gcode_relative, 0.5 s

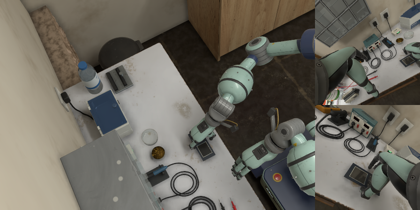R 586 -266 32, 0 4 -100, 100 -1 0, 42, tips 15 8 120, 15 86 121, 6 44 66, -10 41 59. L 519 -61 263, 0 0 -100, -100 0 0, 96, tips 15 12 123, 21 -106 124, 4 -106 125, -13 -107 122. Camera 816 204 1516, -9 -43 -90, -88 45 -13

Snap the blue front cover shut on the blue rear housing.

T1 G91 G1 X-54.1 Y0.3 Z65.9 A-1.9 B-0.2 C0.0 S44.0
T1 M100 (thumb) 0.0 -1.9 -0.1
T1 M100 (middle) 0.0 -0.4 4.2
T1 M100 (ring) 0.1 -0.5 4.3
